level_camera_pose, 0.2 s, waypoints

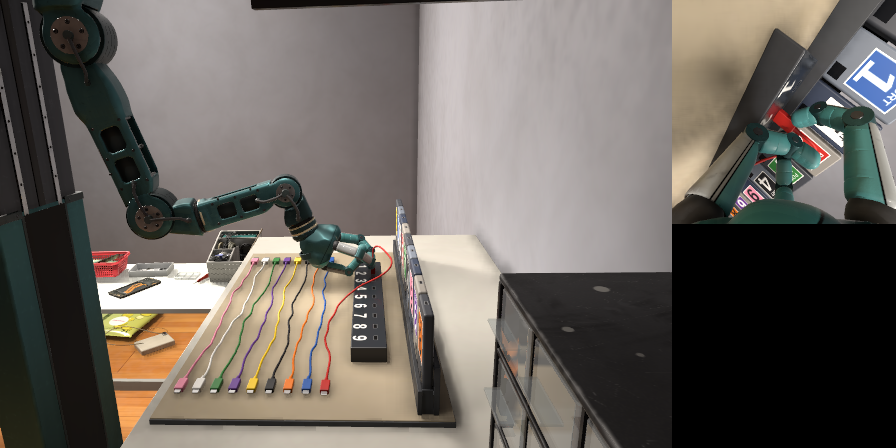R 66 388 1022, 89 45 -6, 45 -89 1, 26, tips 0 28 107, 15 9 137, -15 9 136. Base. Camera 436, -1 27 96, 100 3 0
R516597506589545494545411501026t500500500i500500500m500500500 B500500500

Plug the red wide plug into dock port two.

R516597506590544494544410502011i501501501m499501501
